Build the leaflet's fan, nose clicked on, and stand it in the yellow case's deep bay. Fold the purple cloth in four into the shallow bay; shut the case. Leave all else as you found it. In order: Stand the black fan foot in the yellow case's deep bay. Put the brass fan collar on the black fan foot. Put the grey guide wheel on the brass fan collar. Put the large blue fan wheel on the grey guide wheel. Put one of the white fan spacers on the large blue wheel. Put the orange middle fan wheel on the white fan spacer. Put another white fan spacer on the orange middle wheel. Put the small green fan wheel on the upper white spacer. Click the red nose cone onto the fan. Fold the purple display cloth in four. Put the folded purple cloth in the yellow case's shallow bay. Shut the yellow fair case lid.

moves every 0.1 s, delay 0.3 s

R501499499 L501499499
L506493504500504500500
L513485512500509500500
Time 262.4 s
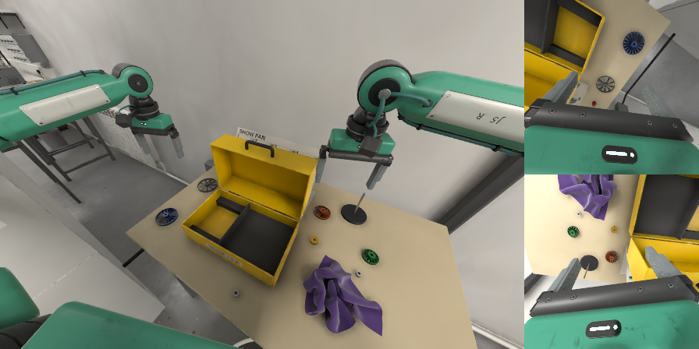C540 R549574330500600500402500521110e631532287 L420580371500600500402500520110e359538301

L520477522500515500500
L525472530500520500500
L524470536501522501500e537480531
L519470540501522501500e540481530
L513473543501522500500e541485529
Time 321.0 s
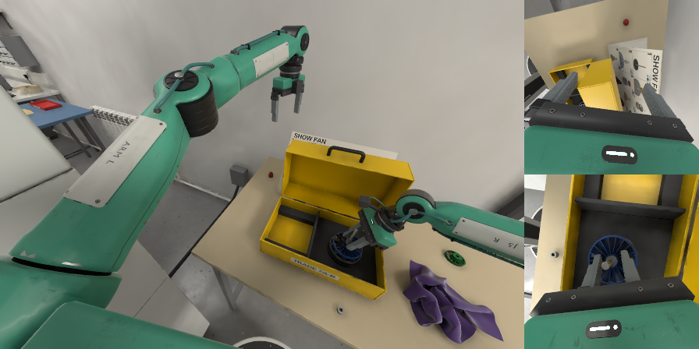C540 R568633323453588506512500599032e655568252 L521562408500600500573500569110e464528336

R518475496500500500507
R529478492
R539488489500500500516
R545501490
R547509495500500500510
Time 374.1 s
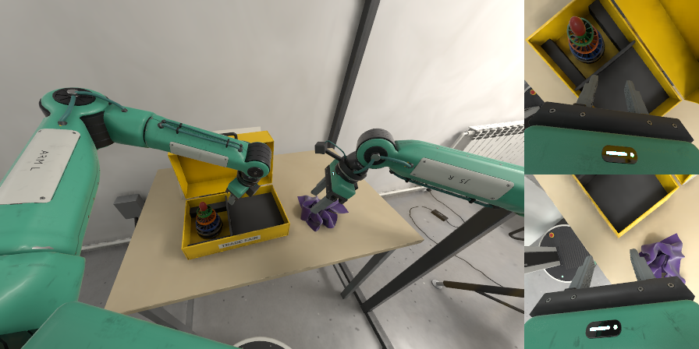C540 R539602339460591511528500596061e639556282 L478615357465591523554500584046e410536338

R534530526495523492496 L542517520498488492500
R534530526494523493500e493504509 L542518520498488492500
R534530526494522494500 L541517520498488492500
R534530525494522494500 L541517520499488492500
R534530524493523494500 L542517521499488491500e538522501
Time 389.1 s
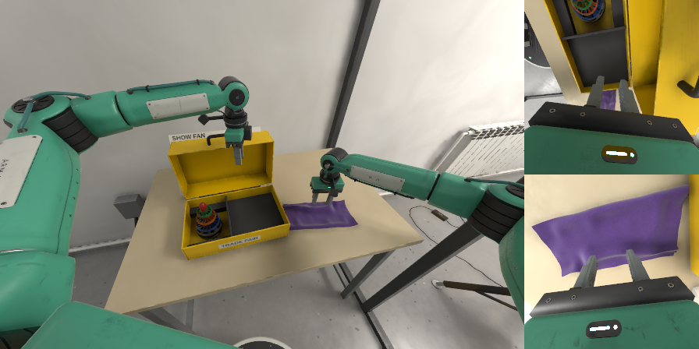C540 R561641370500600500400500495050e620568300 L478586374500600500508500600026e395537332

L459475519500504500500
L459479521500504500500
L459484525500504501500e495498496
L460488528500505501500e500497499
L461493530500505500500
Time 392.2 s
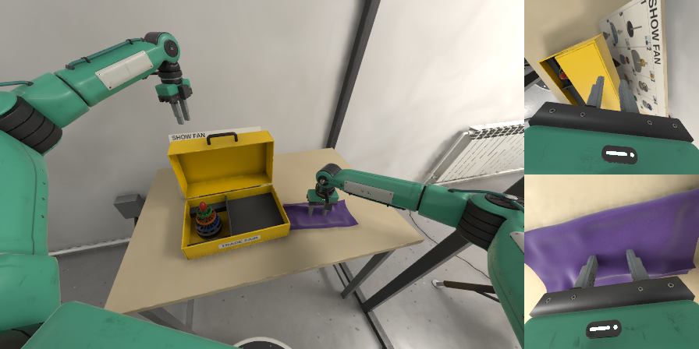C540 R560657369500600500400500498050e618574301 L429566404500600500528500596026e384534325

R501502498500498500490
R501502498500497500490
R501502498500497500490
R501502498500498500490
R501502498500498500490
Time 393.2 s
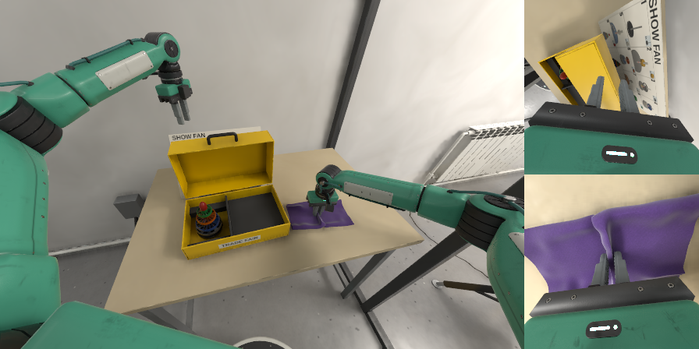C540 R560658369500600501400500491011e618575301 L429566404500600500528500596026e385534325

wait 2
R501502498500501500510
R501502498500502500520
R501502498500502500500
R501502498499503500510
hold
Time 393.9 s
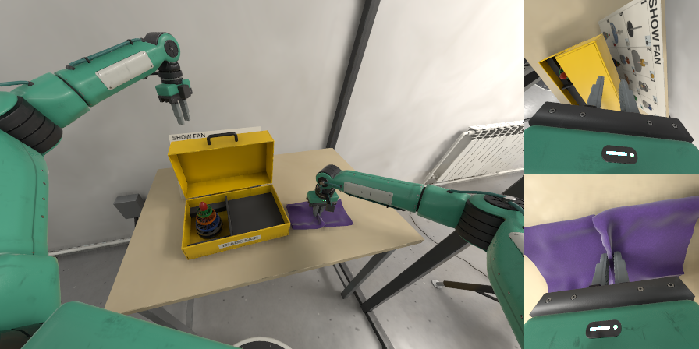C540 R560658369500600501401500490013e618575301 L429566404500600500528500596026e385534325

R501502499500502500511
R501502498500503500500
R501501498500503500500
R503497498500502500500
R505493499500502500500
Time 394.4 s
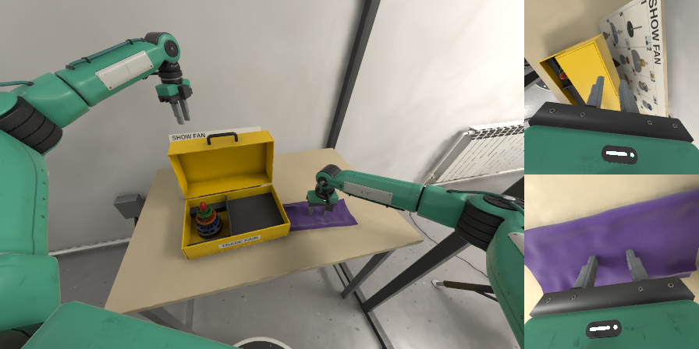C540 R560658369500600500400500494050e618575301 L429566404500600500528500596026e385534325

R505498499
R503505499500501500490
R502506499500500500500
R501502499500498500485
R501502499500497500500
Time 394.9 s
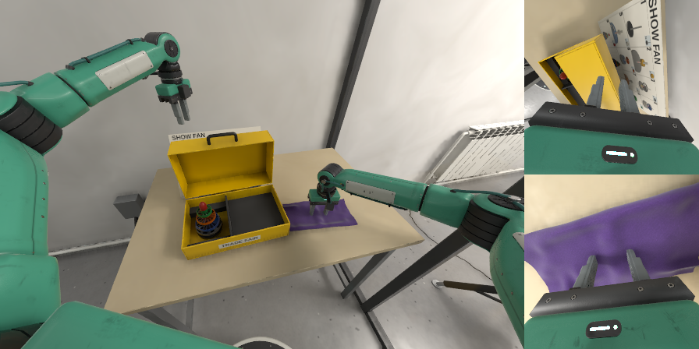C540 R561657369500600500400500498050e619574300 L429566404500600500528500596026e384534325

R501503499500497500490
R501503498500498500500 L501499499
R501502498500498500490
R501502498500497500500
R501503498500497500495
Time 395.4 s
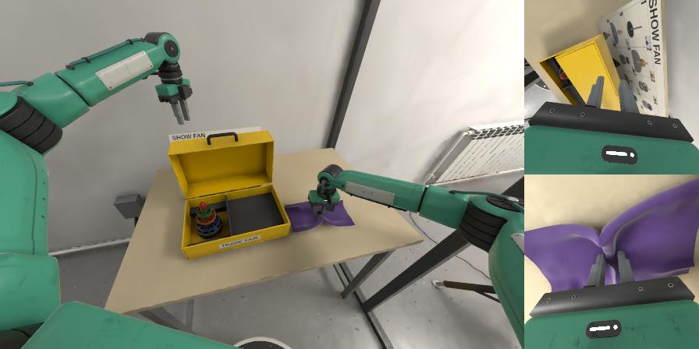C540 R562658369500600500400500495020e619575300 L429566404500600500528500596026e385534325

R501502498500498500495
R501502498500498500500
hold
hold
hold
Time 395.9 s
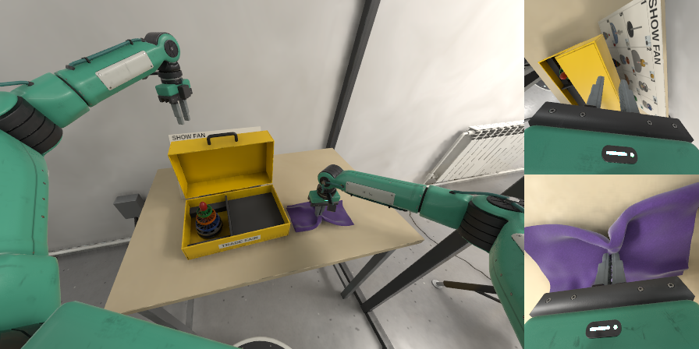C540 R562658369500600501400500491003e619575300 L429566404500600500528500596026e385534325

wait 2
R501491498
R501479498
R501469499500500500495
R500466498
R501469498
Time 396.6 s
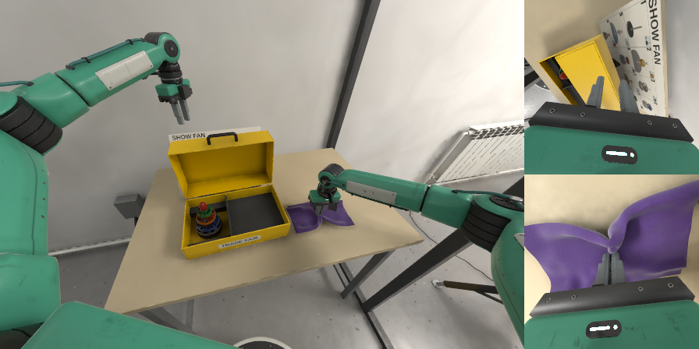C540 R562655369500600500401500490003e619574300 L429566404500600500528500596026e384534325

R501475499
R501486499
R500495499
R500499499
hold
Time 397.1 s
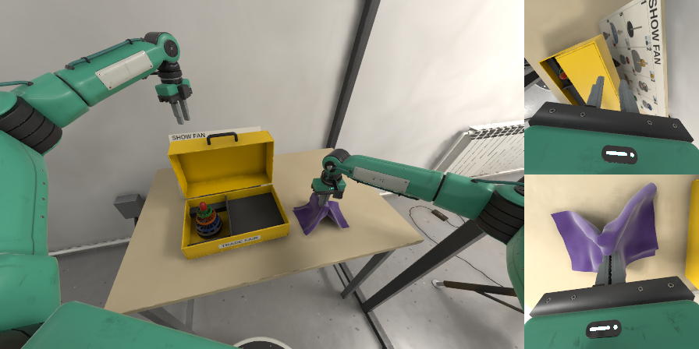C540 R562640369500600500401500490002e622567299 L429565404500600500528500596026e384534325

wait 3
R501485499
R500471499500499500500
R494463500500498500500
R486464503500497500500
R470474510500493500500
R457486514500490500500
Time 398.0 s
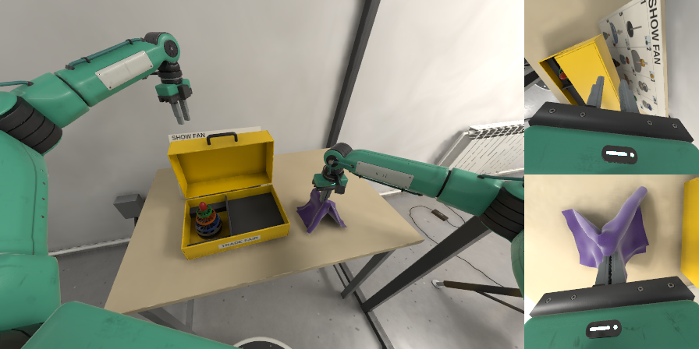C540 R562634369500600500401500489002e622563299 L429566404500600500528500596026e384534325

R452495511500491499500
R453499505500493500500e463500520
R456505496e470502515
R458509489
R459512486
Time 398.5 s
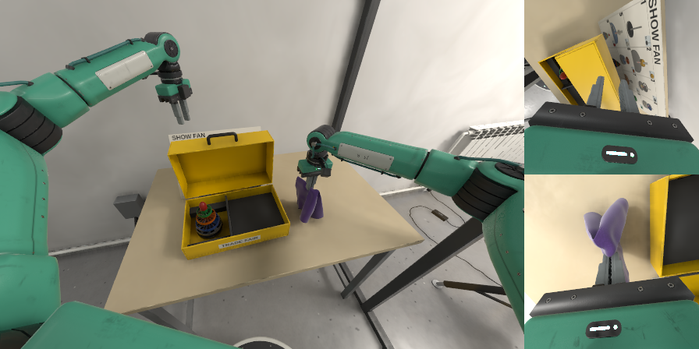C540 R544622374500600500403500477002e609558307 L429566404500600500528500596026e385534325

R460511487
R461512488
R463512488
R464513488
R465513489
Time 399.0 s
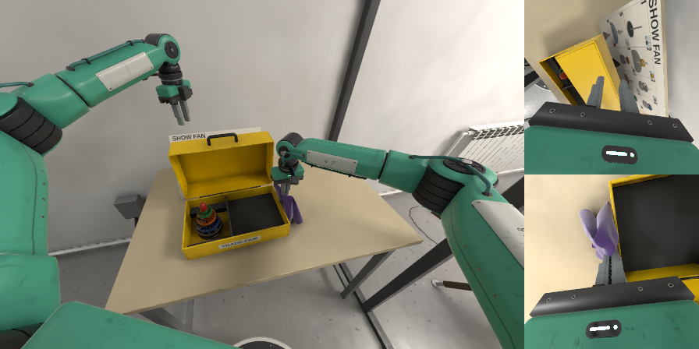C540 R520628370500600500404500474002e594561314 L429566404500600500528500596026e384534325

R465513489501500500500
R466514489501500499500
R470514490501500498500
R474513491501500498500
R477513492501500497500
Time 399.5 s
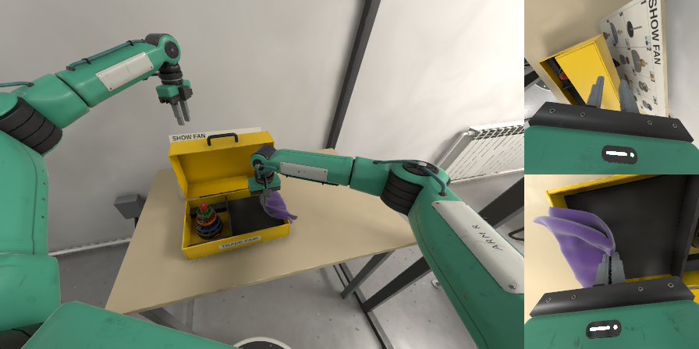C540 R500636365500600500404500474002e579566318 L429566404500600500528500596026e384534325

R478514492501499497500
R480514493501499497500
R482511494501500497500
R490506496
R498501498
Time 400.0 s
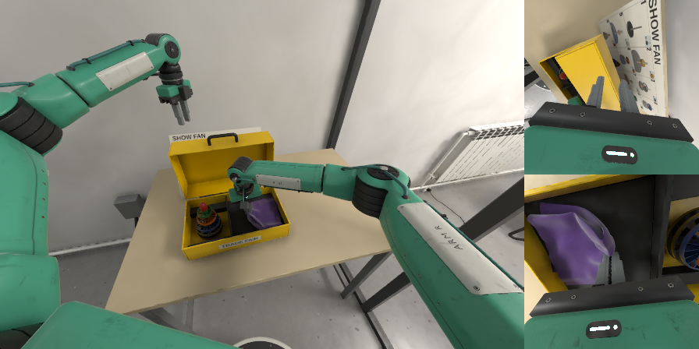C540 R485644361505600501404506473002e564570319 L429566404500600500528500596026e385534325

hold
hold
hold
R500498499501500500514
R500497498
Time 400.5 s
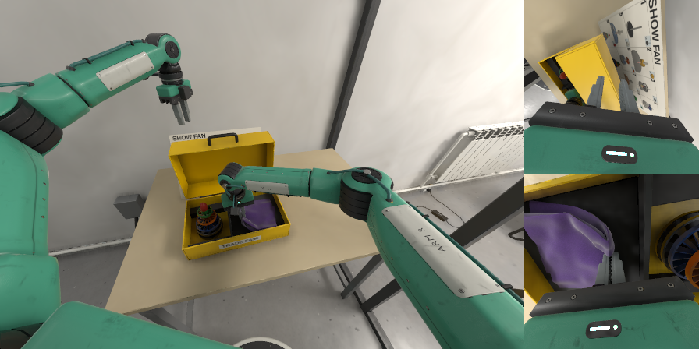C540 R480647359508600502404508474002e558572319 L429566404500600500528500596026e385534325

R498496492
R495495487
R493490487
R494483489
R497475492
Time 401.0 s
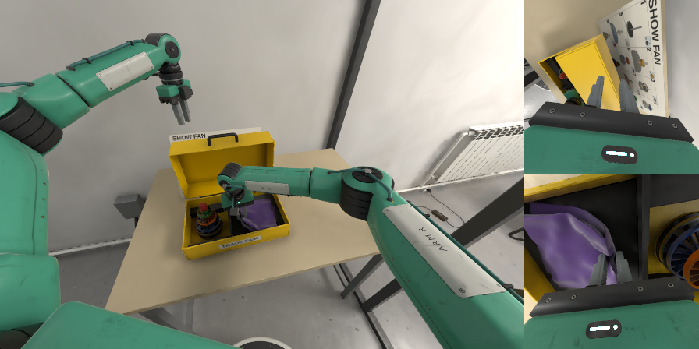C540 R479647358508600503404509474016e558571319 L429566404500600500528500596026e385534325

R499469495
R500470497
R500476497
R500486498
hold
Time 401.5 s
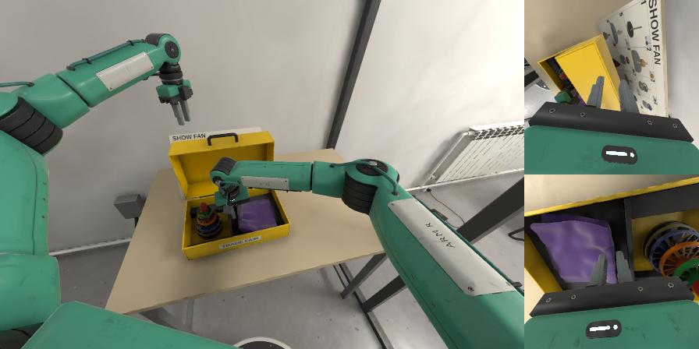C540 R477636354508600503404509474016e559565319 L429566404500600500528500596026e385534325

hold
R499488504497507502503
R497475508495514505509
R495464512494520508500
R494458515493525510506
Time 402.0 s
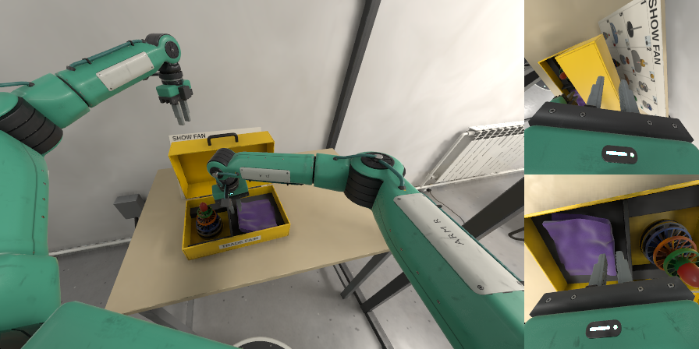C540 R476630353508600503404508474016e559562320 L429566404500600500528500596026e385534325

R494456517493527511500
R494456518494526511506
R494456519495526512500
R494456519496527512505
R494455520498527512500
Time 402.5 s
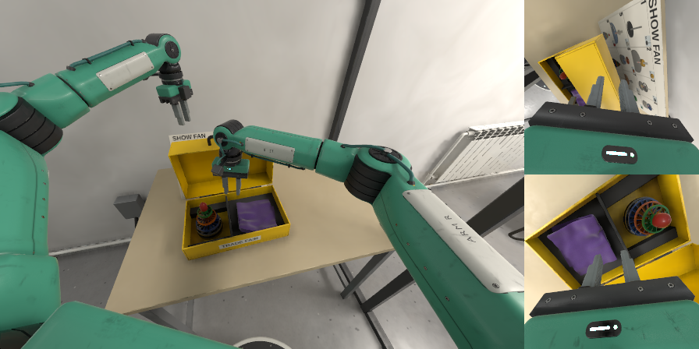C540 R473611361491599491401492513031e559558320 L429566404500600500528500596026e385534325

R495455521499527513503
R496456522500527513500
R496457524502527512500
R495463528503527512500
R495471531503526511500
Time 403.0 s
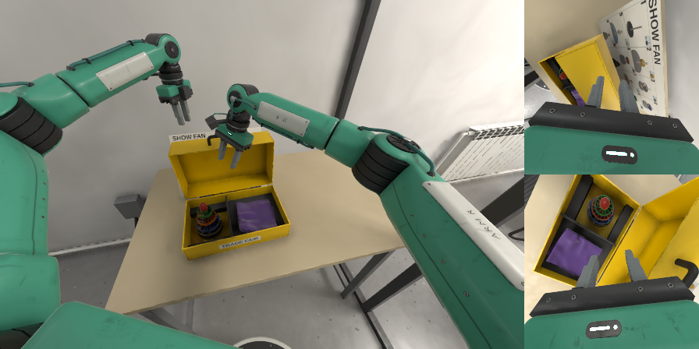C540 R469587373465593496425474560045e563551319 L429566404500600500528500596026e385534325

R495482530503522509500
R495491524503516507500
R498497513502508504500
hold
hold
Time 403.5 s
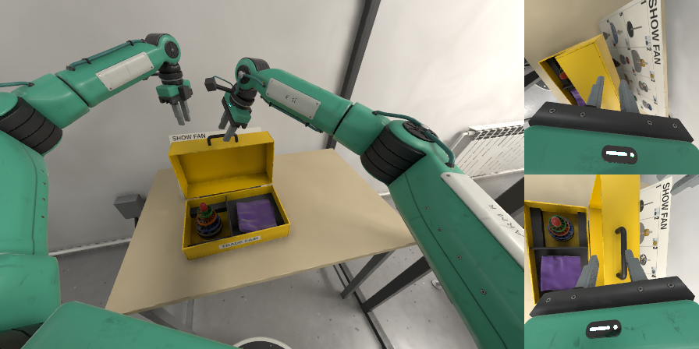C540 R467570389450584521468460586045e564544318 L429566404500600500528500596026e385534325

hold
hold
hold
R496505500
R492512502
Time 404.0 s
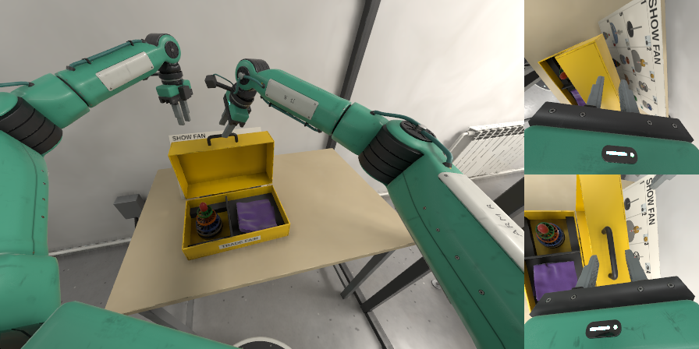C540 R466569393449582526476457587045e563544318 L429566404500600500528500596026e385534325

R490516503500501500500
R490516503
R491514503
R493512503
R496506501
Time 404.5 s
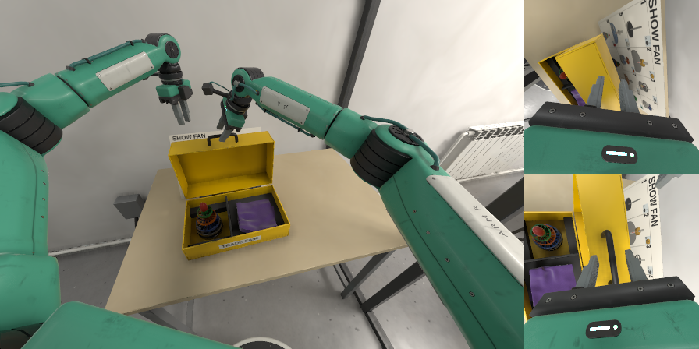C540 R462575394449582526476458587045e560546319 L429566404500600500528500596026e385534325

R500501499
hold
R501500498500500500469
hold
hold
hold
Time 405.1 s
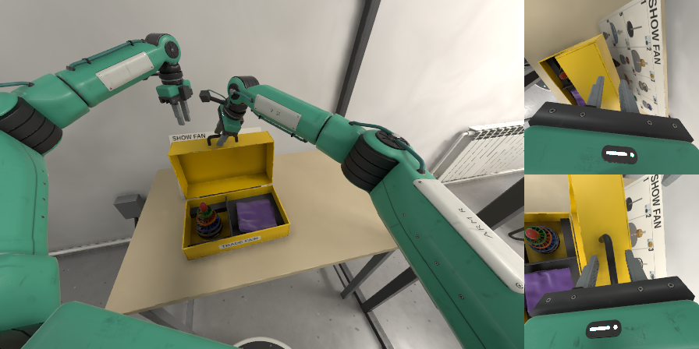C540 R460579396449582526476457587045e555549319 L429566404500600500528500596026e385534325

R501498496
R504497486501500500500
R508496473503500500500
R511497463504500501500
R513500459504500501500
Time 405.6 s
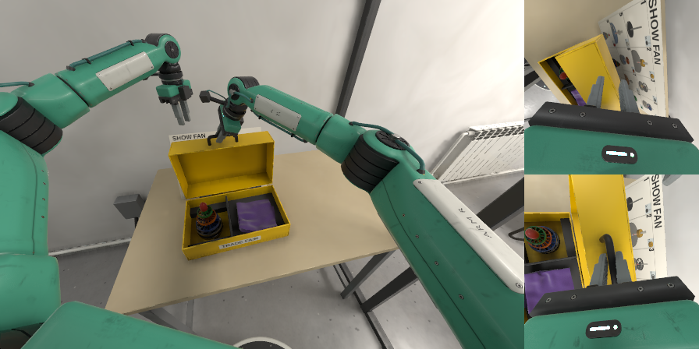C540 R460579396449582526476458587015e556549319 L429566404500600500528500596026e385534325

R513504458503499501500
R513507459503499501500
R512510460504500501500
R512512460504500500500e527499494
R512515461503500500500e524500494
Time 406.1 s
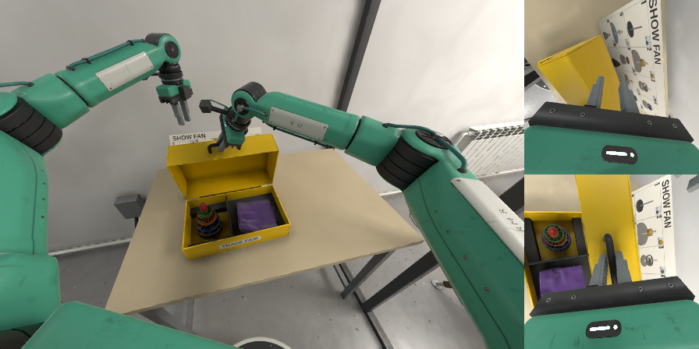C540 R464579378448579531477451584015e575548318 L429566404500600500528500596026e385534325

R511517463503500501500
R511520464503499501500
R511523466503499501500
R510525468504500501500
R509527470504500501500
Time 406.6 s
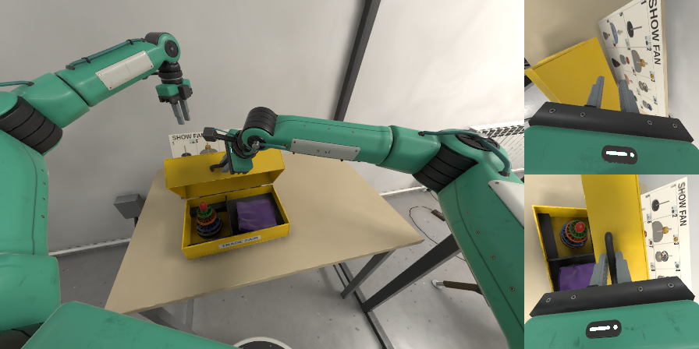C540 R470585358446576538479445580014e590547315 L429566404500600500528500596026e385534325

R508529472504500501500
R508531474503500501500
R507532477503500501500
R506534479504500500500
R505533482504500501500e503526497
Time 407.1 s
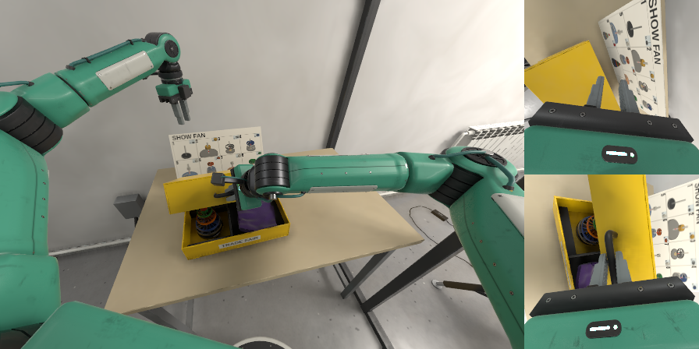C540 R474600341444571543479438576014e598556313 L429566404500600500528500596026e385534325

R504530485503500501500e504525496 Le503497501
R504523490502500500500
R503516493502500500500
R502514495502500501500
R502514495
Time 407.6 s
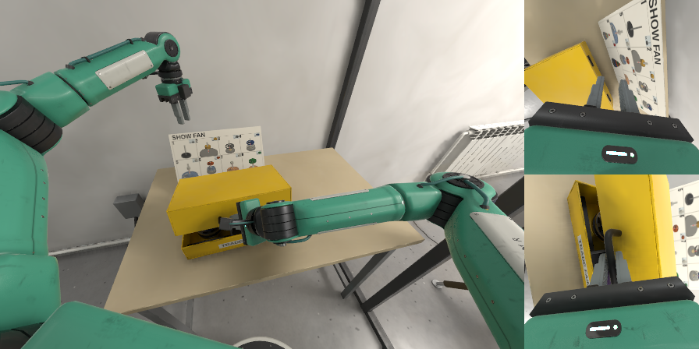C540 R477618331443567547480433572014e601571311 L429566404500600500528500596026e385533325

R502513496501500500500
R502512496502500500500
R501512497
R501512497501500501500
R502511497
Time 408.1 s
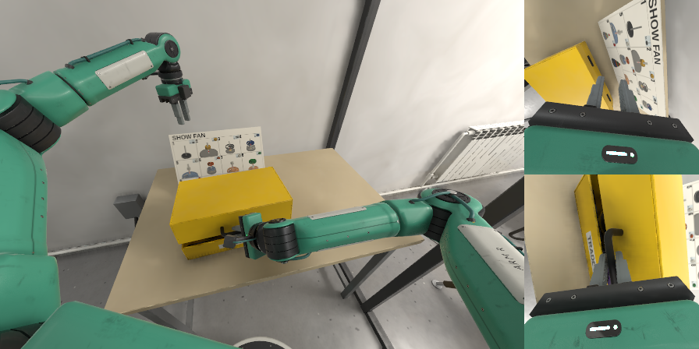C540 R478627328443566549481431570014e601580309 L429566404500600500528500596026e385533325

R502511497501500500500e500506498
hold
R501501498
hold
hold
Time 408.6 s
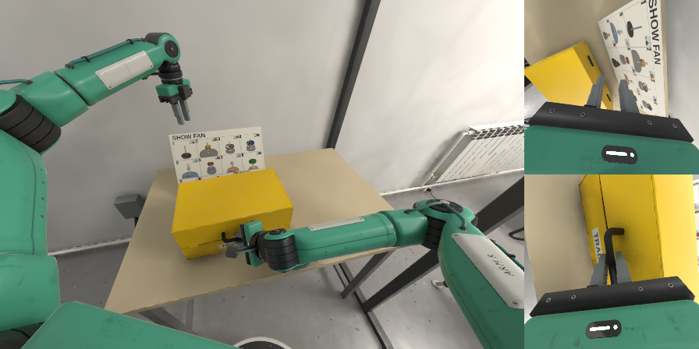C540 R478633327442564550481430568014e602586307 L429566404500600500528500596026e385533325

R501501498500500500507
hold
hold
hold
R503495497
R508490492
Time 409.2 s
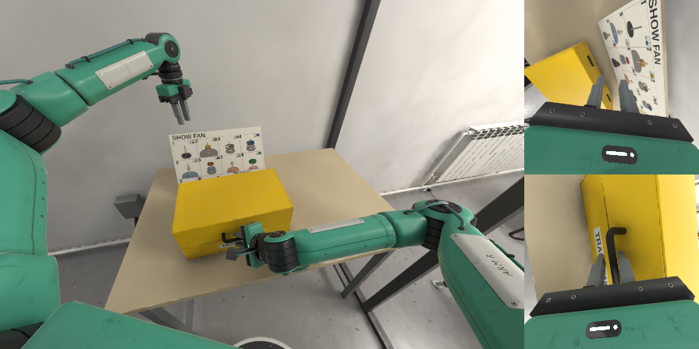C540 R478634327442564551481429568022e602586307 L429566404500600500528500596026e385533325

R513484488500500500505
R514479487
R513473488500500500515
R510467489e509476501
R508468491500500500508e507475501
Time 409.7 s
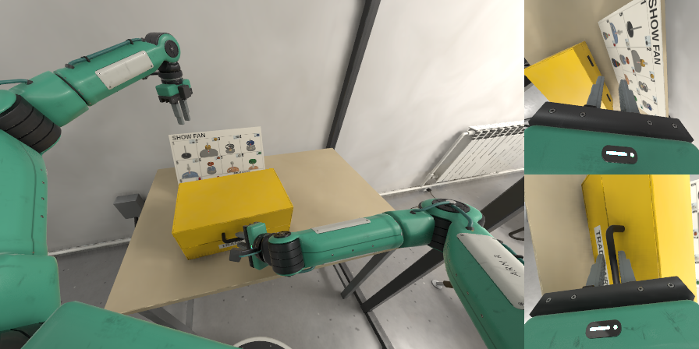C540 R482630324442564551481429568027e605584307 L429566404500600500528500596026e385533325

R506474494e506480500
R504483496e504487500
R502493497e502494500
hold
R501499499
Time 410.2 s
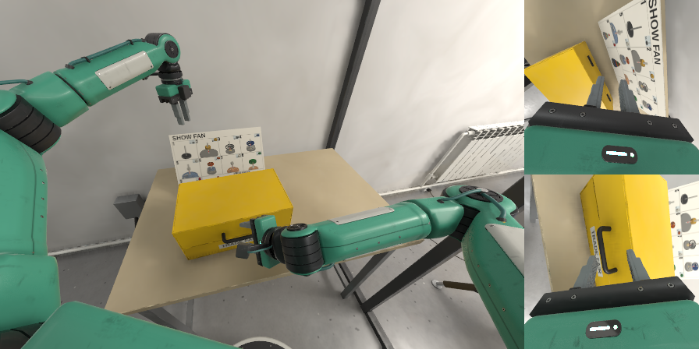C540 R487615320442564551481429568050e610574306 L429566404500600500528500596026e385533325

hold
hold
hold
hold
hold
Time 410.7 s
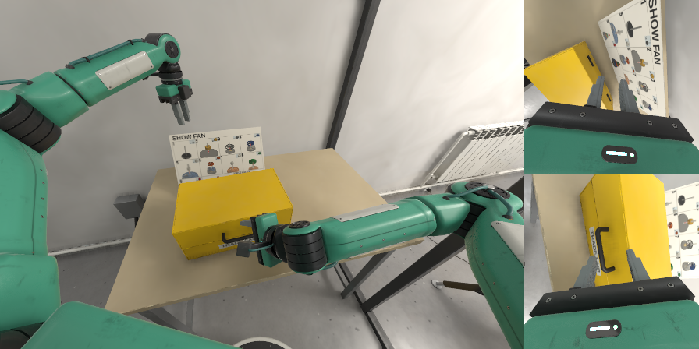C540 R487613319442564551481429568050e610572307 L429566404500600500528500596026e385533325

hold
hold
hold
hold
hold
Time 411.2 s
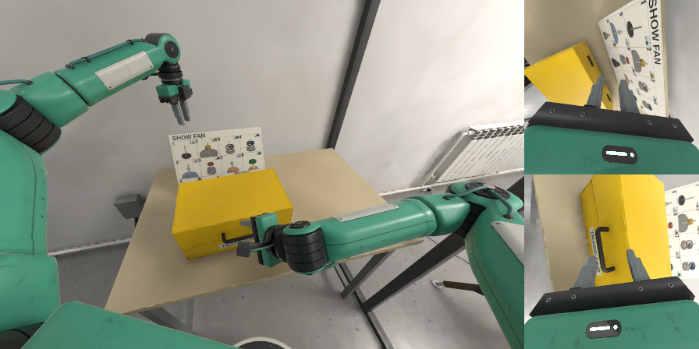C540 R487613319442564551481429568050e610572307 L429566404500600500528500596026e385533325

done
